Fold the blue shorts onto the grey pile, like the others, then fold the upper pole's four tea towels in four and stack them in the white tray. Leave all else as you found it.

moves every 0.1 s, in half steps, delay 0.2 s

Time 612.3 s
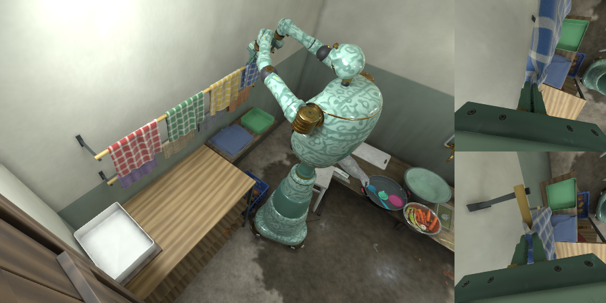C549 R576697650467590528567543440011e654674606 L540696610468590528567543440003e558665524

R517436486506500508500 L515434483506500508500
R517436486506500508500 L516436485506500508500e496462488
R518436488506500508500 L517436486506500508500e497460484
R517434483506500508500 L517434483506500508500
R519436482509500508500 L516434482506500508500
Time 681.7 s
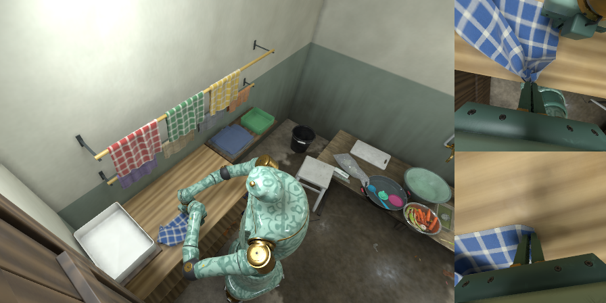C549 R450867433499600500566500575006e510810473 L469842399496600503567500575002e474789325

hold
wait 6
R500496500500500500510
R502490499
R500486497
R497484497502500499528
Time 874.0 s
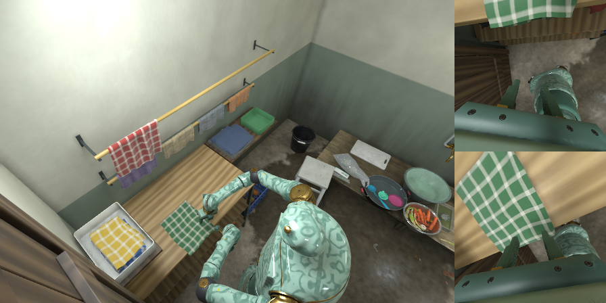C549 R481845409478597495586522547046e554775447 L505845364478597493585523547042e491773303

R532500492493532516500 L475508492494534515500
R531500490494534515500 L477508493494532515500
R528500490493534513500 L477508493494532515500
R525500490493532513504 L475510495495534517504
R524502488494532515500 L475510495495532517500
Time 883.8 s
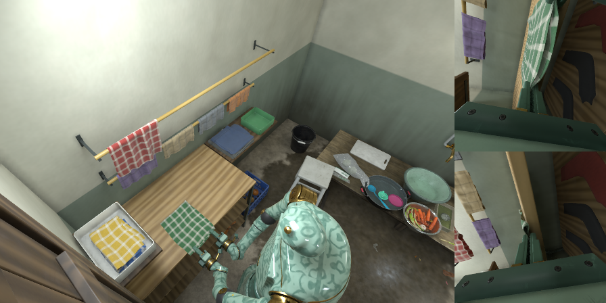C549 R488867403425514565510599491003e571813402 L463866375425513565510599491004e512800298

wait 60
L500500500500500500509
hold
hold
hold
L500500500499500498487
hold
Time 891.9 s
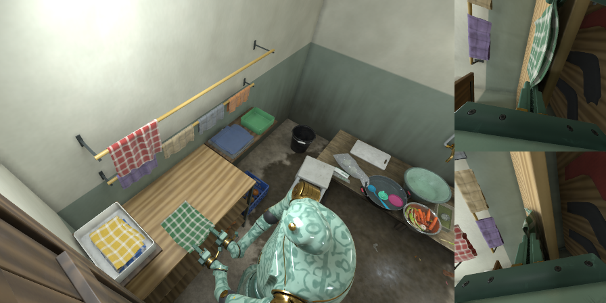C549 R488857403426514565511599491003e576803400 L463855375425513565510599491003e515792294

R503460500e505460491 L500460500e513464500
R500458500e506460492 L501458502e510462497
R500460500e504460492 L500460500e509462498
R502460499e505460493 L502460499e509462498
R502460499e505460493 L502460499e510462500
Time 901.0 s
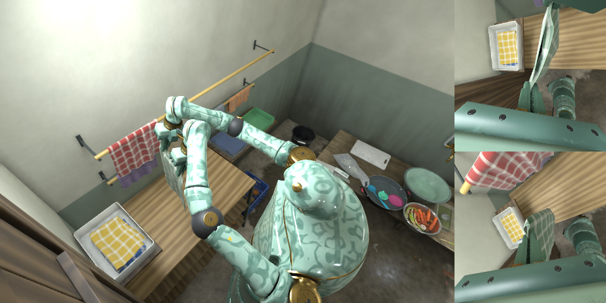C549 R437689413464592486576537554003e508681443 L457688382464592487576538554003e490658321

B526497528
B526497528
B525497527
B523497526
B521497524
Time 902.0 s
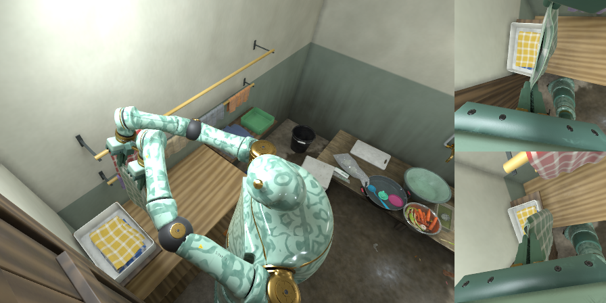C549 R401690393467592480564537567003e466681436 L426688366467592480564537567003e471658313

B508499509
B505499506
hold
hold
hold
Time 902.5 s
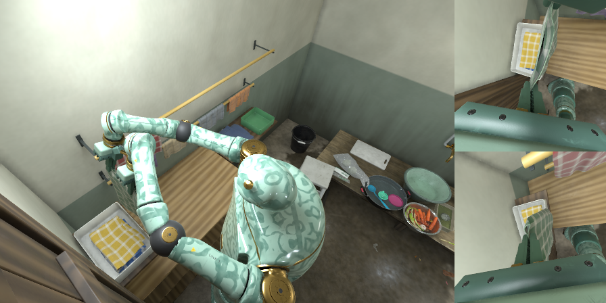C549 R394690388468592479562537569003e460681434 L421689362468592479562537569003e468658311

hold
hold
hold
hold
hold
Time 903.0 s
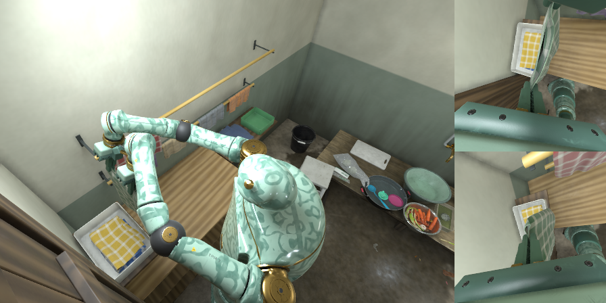C549 R395690388468592479562537569003e460681434 L421688363468592479562537569003e468658311

hold
hold
hold
hold
hold
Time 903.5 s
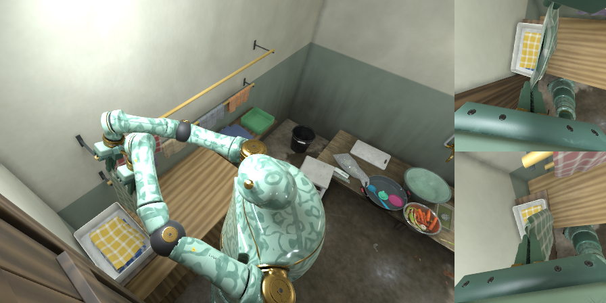C549 R395690388468592479562537569003e460681434 L421688363468592479562537569003e468658311

hold
hold
hold
hold
hold
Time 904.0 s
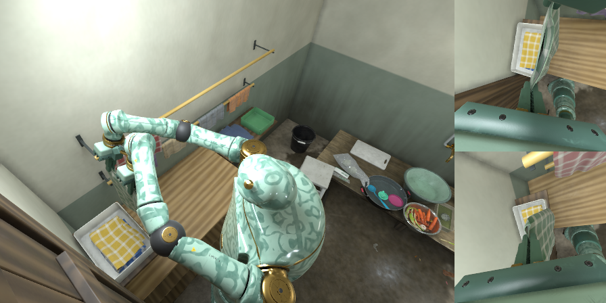C549 R395690388468592479562537569003e460681434 L421688363468592479562537569003e468658311

hold
hold
hold
hold
R487500487 L486500489
R471500474 L471502477
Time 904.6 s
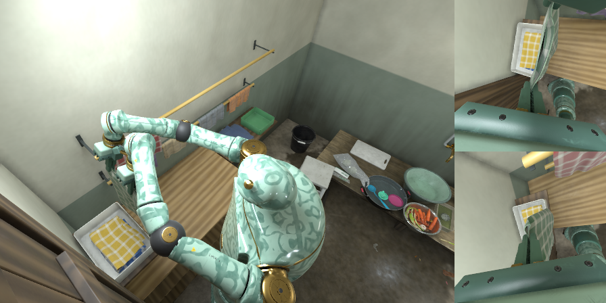C549 R394690388468592479562537569003e460681434 L421688362468592479562538569003e468658311

R458504464 L457506466
R452508460 L448510462501498502500
R458514464501498504500 L456514469
R470518476 L471518480
R484524490 L484524493
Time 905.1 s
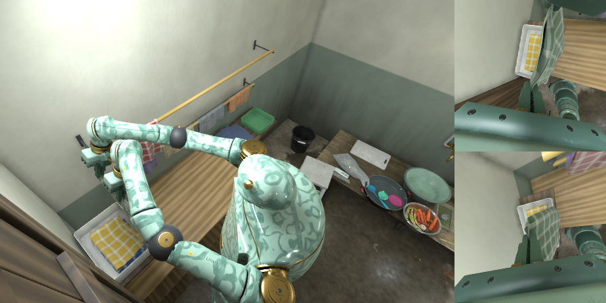C549 R384692380469593479561537570003e456679420 L410691354468592479561537570003e466662309

R494534499 L494534499498498501500
R498548501497500503500 L498546501
R500558500 L500556500500500503500
R497558497497500503500 L499558498498500504500
R495552491495500504500 L498554494495500504500
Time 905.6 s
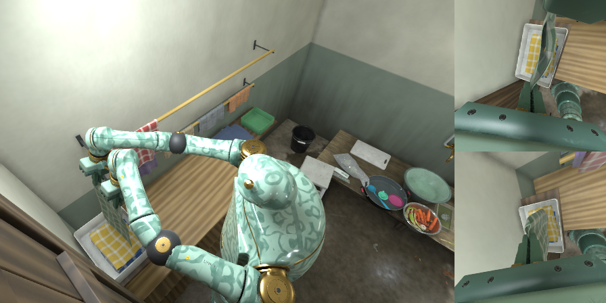C549 R382703379467592478561539570003e456687421 L408702354467592478560539570003e464668307

R489546483491500508500 L489546483492500506500
R481542477489500509500 L480542475489500509500
R475540469489500512500 L475542469488500510500
R472538466489500512500 L473540467489502512500
R474538465489500512500 L473538467490502510500
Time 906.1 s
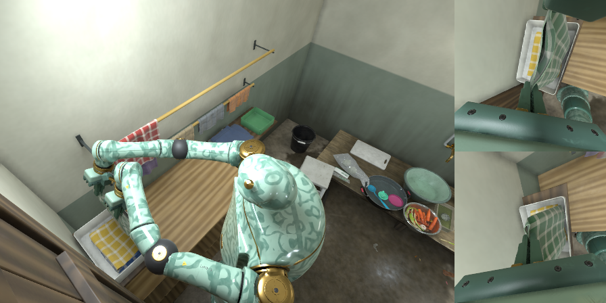C549 R377716374461588471558547566003e457697420 L403715349461587471557548566003e462676304

R473536467489502512500 L473536467492502512500
R476536468489502514500 L475536469490502513500
R476536468489502514500 L476536468490502513500
R475534466490502513500 L476536468490502513500
R475534466490502513500 L475534469489502512500
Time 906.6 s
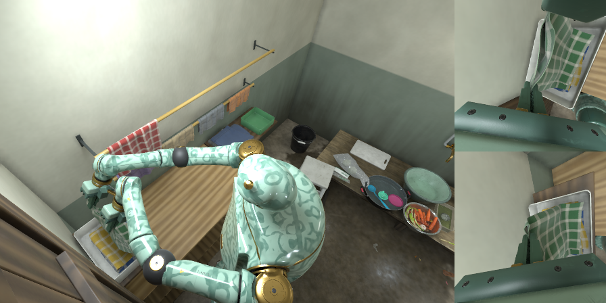C549 R370726365452580463553560560003e458704416 L396725340452580464553560561003e461684299

R475536466489502512500 L473534467490502510500
R473536467490502510500 L475536469492502512500
R475536469492502512500 L475536469492502512500
R476536468492502512500 L476538468492502509500
R476536468490504510500 L478536469492502509500
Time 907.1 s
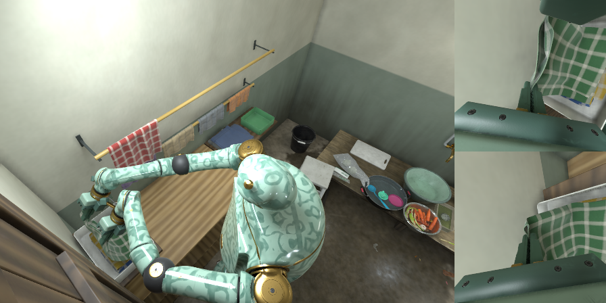C549 R363736357444571458547570554003e459709408 L389735331443571458547570554003e460690296

R476534471492504509500 L479534471493502511500
R481526477494502508500 L481528477495502509500
R486516483495502507500 L487518484495502507500
R495506491 L496508493
hold
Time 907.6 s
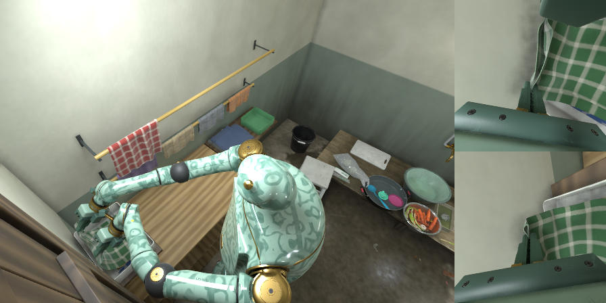C549 R357745350438564454543576549003e459709400 L383744325438564455542576549003e461695294

hold
hold
R500500500
hold
R505500503502500499500 L504500505502500499500
R513502513505498496500 L510504512505500496500
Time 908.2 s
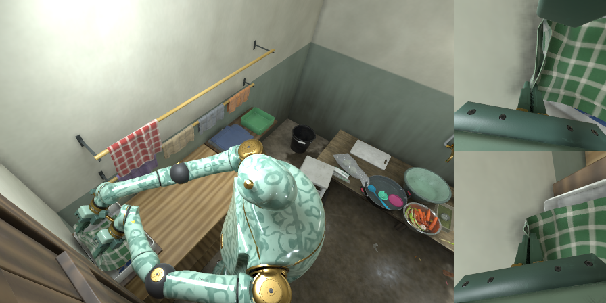C549 R357745349437563455542577548003e459709399 L383744324437563454542577549003e461695294

R519508523508498494500 L521508522506498492500
R525514531510498490500 L527512530510498490500
R528518534510498487500 L529516533513498487500
R528518534511498486500 L531520534513498484500
R528522531513496484500 L529522533513498484500
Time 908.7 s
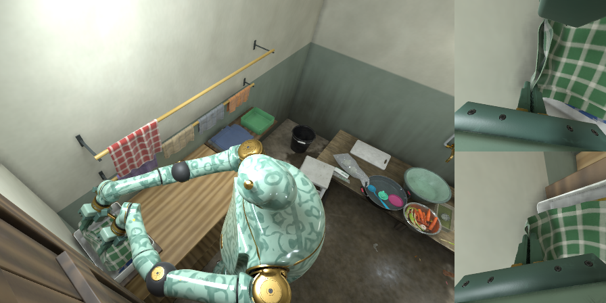C549 R361747355442570458546571553003e460712405 L387746329442570458546571554003e461696296

R528526531515496483500 L527524533513496484500
R525528531515498483500 L527528533513498484500
R524532529516498485500 L525530531516498485500
R521534526514498486500 L521532526514498486500
R519536523513498484500 L519534523513498487500
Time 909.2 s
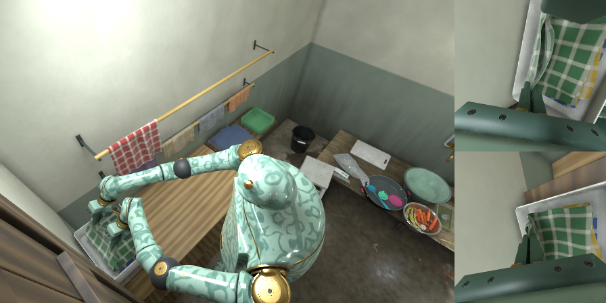C549 R368754364454582466554556562003e461713409 L394753338454582466554556562003e463699300

R516538520511498486500 L518538522513500487500
R515538519511500488500 L516540520513500487500
R514540517512500490500 L514540517511500488500
R511540514509500492500 L513540513509500492500
R509534508506500495500 L510534510506500495500
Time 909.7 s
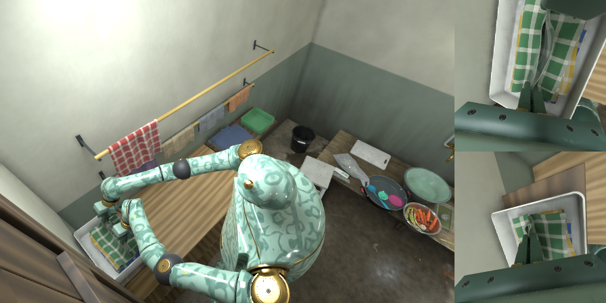C549 R373765369465590475559542569003e460712406 L398764344465591476560541569003e465704305

R508528506505500496500 L508528506505500496500
R505516503 L504516505
R503506500502500499500
hold
hold
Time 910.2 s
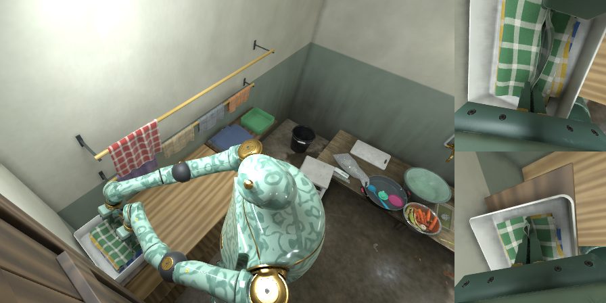C549 R374772371469593479561536571003e460712403 L400771346469593480561536571003e467706307

R500498500
hold
hold
R507498505500500500515 L507498505500500500515
R512496511500500500521 L515496509500500500521
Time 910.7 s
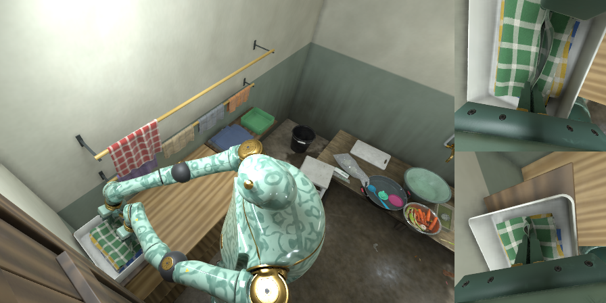C549 R374772371469593480561536571003e460712403 L400771346469593480561536571003e467706306

R517492517502500499500 L525492508503500497500
R517484517505500496500 L529484504505500496500e488494469
R513476513508500494500 L524476504506500495500
R510470510508500494505 L515470503506500492505
R509464508508500494500 L509464505508500491500
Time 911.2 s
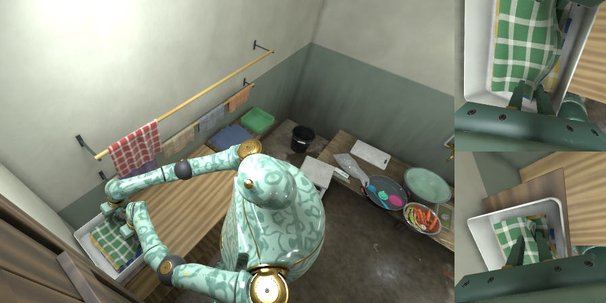C549 R377770375470594482562533571024e461714409 L405769348470594482562533571024e465706301

R506462508508500491503 L508462506509500492503
R505460503506500492500 L507460502506500495500
R507462499505500496500 L504462499503500495500
R506460498505500496500 L506462498503500495500
R507460499505500496505 L507462499505500496505
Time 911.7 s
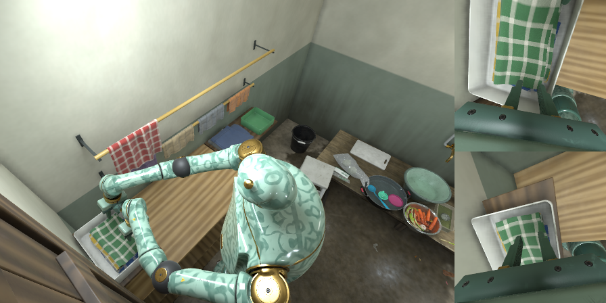C549 R379759376476596489564524573032e460710409 L407758349476597489564524573032e463701297

R509462498 L507462496
R509464498502500499500 L507462496502500499500
R509462498 L509462498
R510462497502500499504 L510462497499498498504
R512464498 L512464496
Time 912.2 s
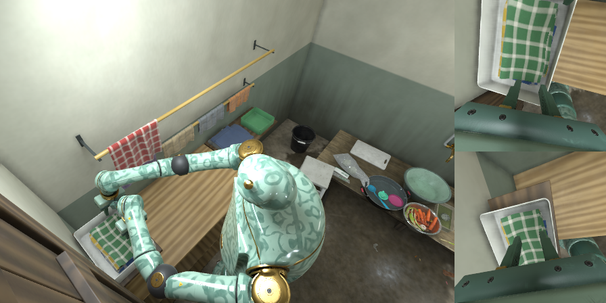C549 R381750376478597491564522574037e459707410 L409749349478597492564521574037e461697293

R512464498 L513464494
R512464498 L516464495
R513464497499500498503 L515464496502500499503
R513472497 L513472497
R509480498 L510482497
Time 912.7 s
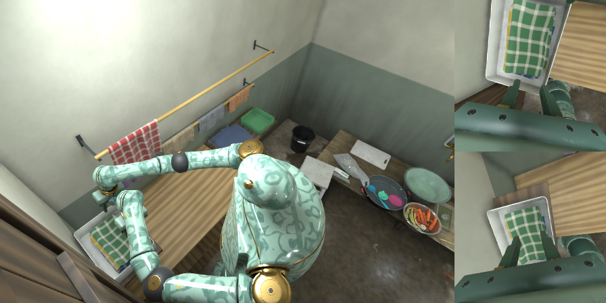C549 R383740375478597491564521574044e458705412 L412739348478597491564521574044e460692290

L506490498
hold
hold
hold
R513490510498502501500 L509492505496504501500
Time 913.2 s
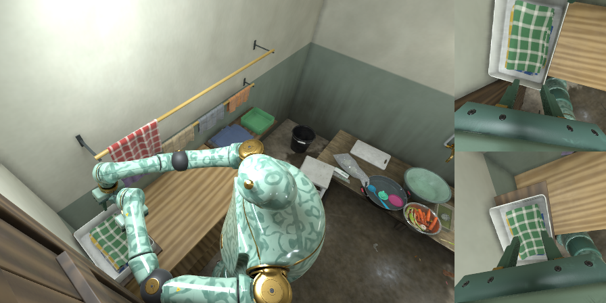C549 R385737375479597491564521574044e458704412 L414736347479597492564520574044e460690289

R526480523497506503503 L519482510494508502503
R539472535493512504500e515514563 L530472517493512504500
R545466543490514503500e519510574 L536464519491514505500
R549462548488514502500 L538462521490514503500
R551464546490514500503 L536462519490514503503
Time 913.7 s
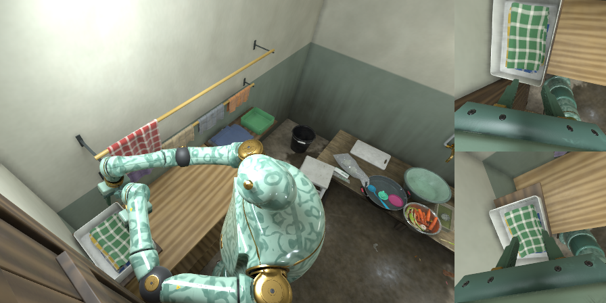C549 R392731382475596488569526567047e461707424 L419731350475596488569526568047e459686290

R549464545490514500500 L535462518490516503500
R548464543491514502500 L536462519488516502500
R549462545490514503500 L538464521488514502500
R548464546488514502500 L536464519490514503500
R540472537492512499500 L528470516493512504500
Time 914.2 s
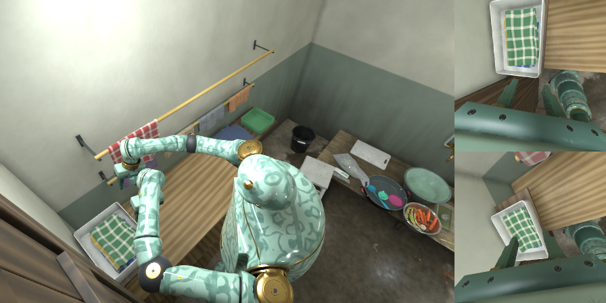C549 R404721394469594483576535555050e469706444 L429721356471594482577534554050e460676296

R527480524494508499503 L519480510494508502503
R513490510 L510490502
hold
hold
R500498500
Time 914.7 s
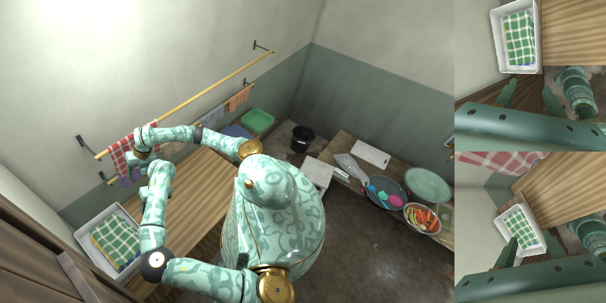C549 R411717400468593481579538548053e474704452 L433716358467592480579538548053e461671298

hold
hold
hold
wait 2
B501500494
B503501484
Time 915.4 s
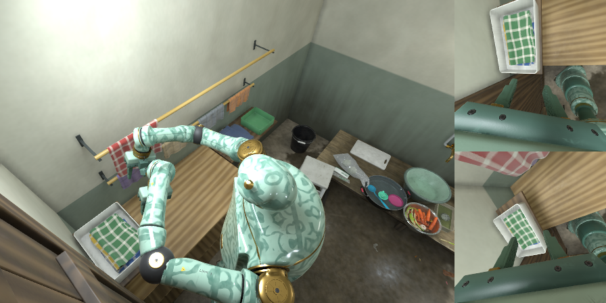C549 R410717400468593481579538548053e474703452 L433716358468593480579538548053e461671298

B506502472
B508503461
B509503450
B511503441
B513504434
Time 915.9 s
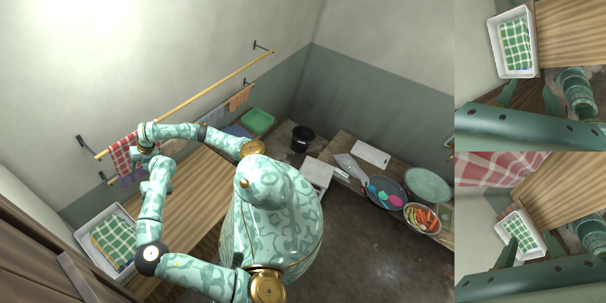C549 R414717411466593484583538541053e484703458 L432716367466593483584538540053e453671307

B514505428
B514505424
B514504422
B515504421
B515505424
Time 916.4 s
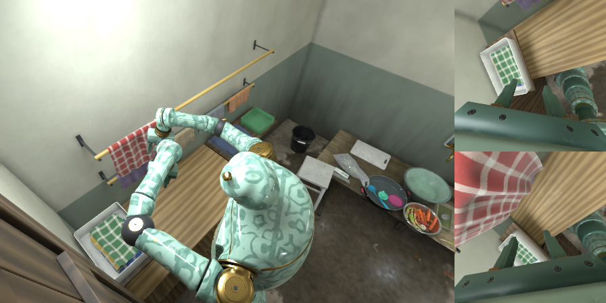C549 R428717439463593493591538517053e509703466 L435716393463593493591538517053e439671329

B514504427
B513504432
B512504440
B510503448
B508502457
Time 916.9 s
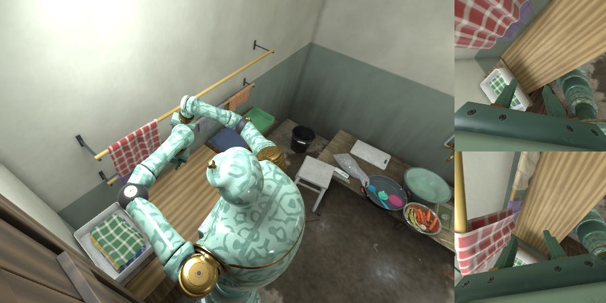C549 R450717464462593503592538492053e534703468 L444716418462593503592538491053e431671354

B506502468
B504502480
hold
hold
hold
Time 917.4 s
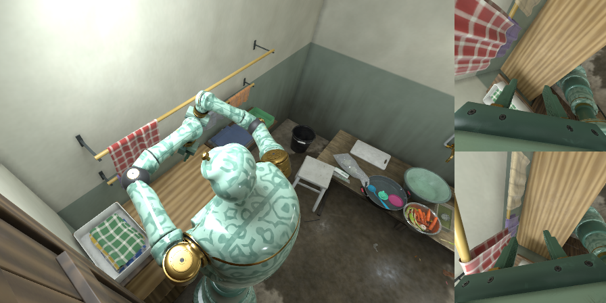C549 R463717474463593508591538481053e544703467 L451716428463593508590538480053e430671365

hold
hold
hold
hold
hold
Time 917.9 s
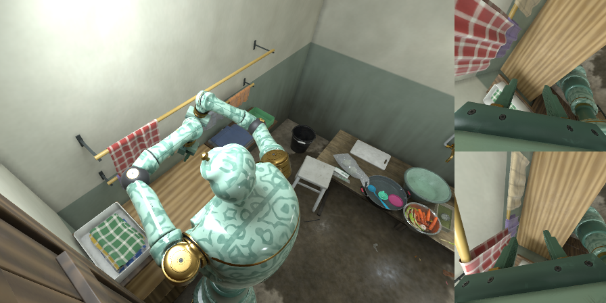C549 R463717473463593508591538481053e544703467 L451716428463593508590538480053e430671364

R492492491501504502500 L485492491501504502500
R485486481501510502500 L468484482501510502500
R474478472501514502500 L450478474501514502500
R467470465501516504500 L438472471503516503500
R465468464501518504500 L433468472501518504500
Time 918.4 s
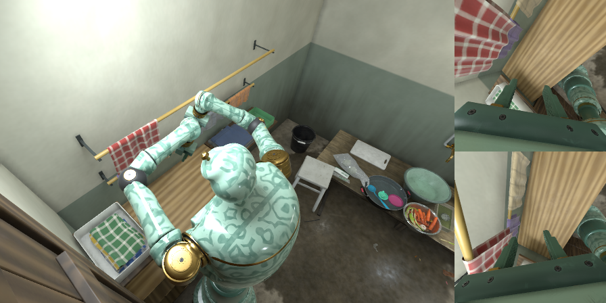C549 R460715471463592510589538477053e541701468 L446714425462592510589539476053e424671360

R468468467503520503500 L434468473501518504500e456512456
R470468470503518503500 L435468478503518503500e460516458
R469468471501518504500 L434468482503518503500
R470468473501518504500 L435468483501518504500
R470464473501518504500 L435466486501518504500
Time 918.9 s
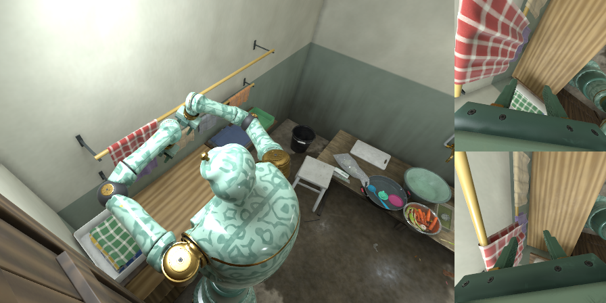C549 R451707462462591518583542463053e531693467 L428705418462591518582542462053e412673347

R470464476501518504500 L436464488503518503500
R470462478503516503500 L437462489503516503500
R462458482501514502500e452462479 L433460490501514502500
R454454488500512500500e444460473 L430456490500512500500e491506486
R448454496499512498500e445462467 L428456494499512498500
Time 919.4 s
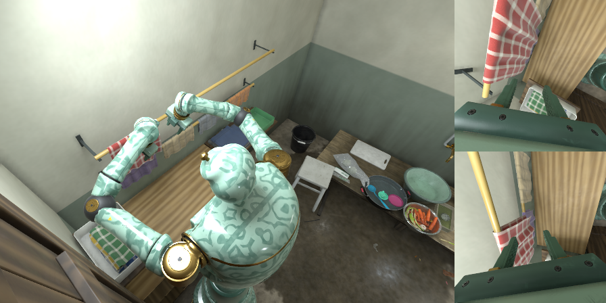C549 R441696456463589526573545449053e520682463 L409695414463589526573545449053e406675338

R446460503499512498500e444466463 L433460503499512498500
R450472515499510498500e451474465 L441470517500510500500
R455484527499508498500 L450486528499508498500
R455502537496504495500 L453506538496504495500
R452516542492502494500 L454516542495500494500
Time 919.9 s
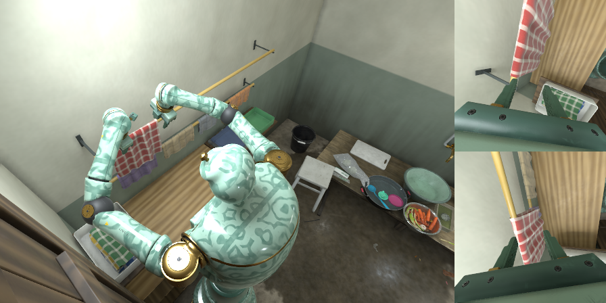C549 R427687458468591528569542441053e506674454 L391686416468591528569542441053e408676341

R456522538493500495500 L462520536493500495500
R469520528497498497500 L473518527496500498500
R486510514 L489508514
hold
hold
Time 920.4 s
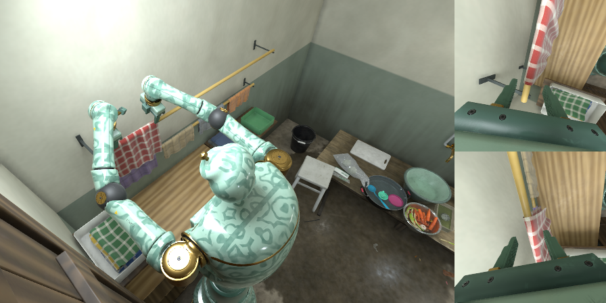C549 R418691466473594523571535439053e497672445 L382691424473594523570535438053e415675351

L502500499500500500500
R498500501
hold
hold
hold
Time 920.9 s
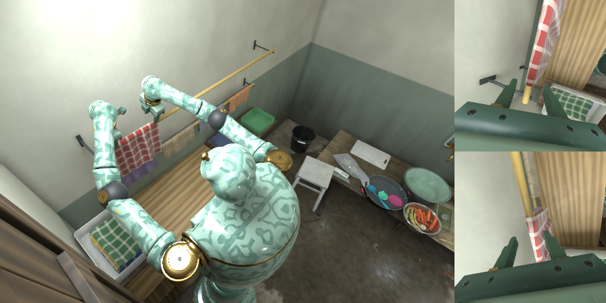C549 R418691466473593524571536439053e497672445 L382690424473593523570536438053e415675351

hold
R504498499 L504498499
L504498499
L503498500
hold
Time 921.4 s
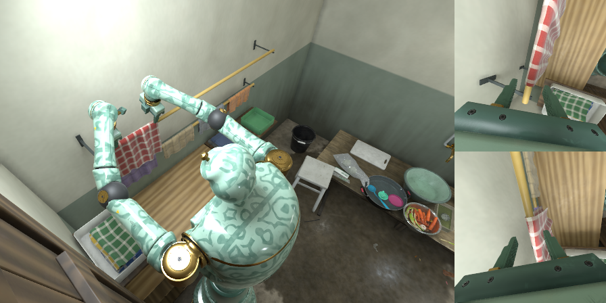C549 R418691466472593524571536439053e497672445 L382690424473593524570536439053e415675351

hold
hold
R505502496503502503500 L501500502499500498500
R506506495508502509503 L503502503497498497503
R509514498511500514500 L504506507496498495500
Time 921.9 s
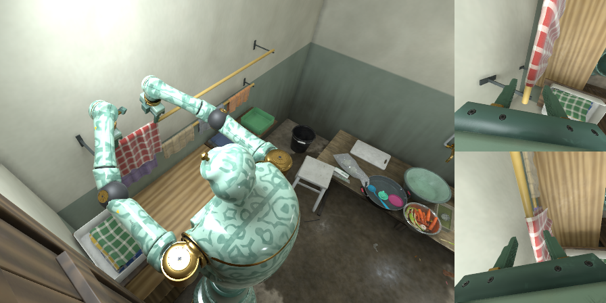C549 R418692466471592525570539439054e498673446 L382690424474594523571535438053e415674351

R509518498515500516500 L503512510496500495503
R504522499514500517500 L500516510496500495500
R500524500514500517506 L496520508496500495503
R493528504514500517500 L492526506496500495500
R486532509513500516500 L492534506
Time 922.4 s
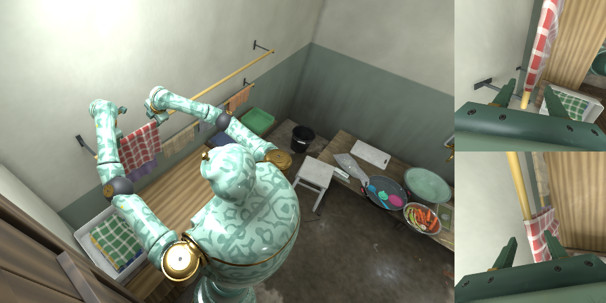C549 R419696466459584536563555445062e505684454 L382694427478596519572529438061e419672355

R484534513509500511500 L492538506
R484532513505500506500 L492536506500500500500
R486522511 L494528505
R489514509 L497520503
R495506504 L500508500
